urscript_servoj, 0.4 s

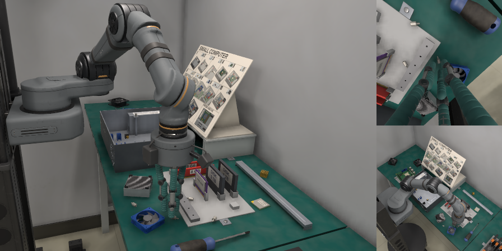R joints -13 89 51 79 -15 58 101, 327 -396 30, 0 0 -100, -21 -98 0, 18. Torso joints 717. Base. Camera 104 -1002 491, 37 86 -35, 93 -37 5
servoj([-0.2318, 1.5471, 0.8882, 1.3835, -0.2654, 1.0138, 1.7675])
rq_move(219)
set_torso([0.717])
set_base([0.000, 0.000, 0.0000])

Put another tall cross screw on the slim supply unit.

servoj([-0.2410, 1.5552, 0.9280, 1.3837, -0.2508, 0.9642, 1.7832])
